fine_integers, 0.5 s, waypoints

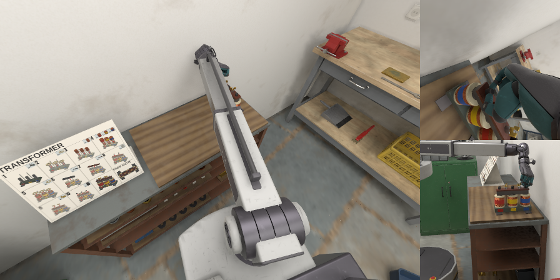R 853 -202 154, -27 -13 -95, 53 -85 -4, 0, tips 17 35 104, 19 60 104, 7 32 70, -8 29 64, -17 31 57. Base. Camera 22 148 837, 54 -18 -82, -32 -95 0
85311,-20210,15434,29361,8517,-4639,0,1710,3461,10386,1858,6007,10411,670,3246,6961,-792,2885,6417,-1709,3085,5653,0,0,0

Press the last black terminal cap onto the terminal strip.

85194,-20228,14889,29367,8519,-4635,0,1810,4715,9580,2158,4610,9562,670,3247,7061,-818,2915,6266,-1654,3083,5733,-8,-5,-1
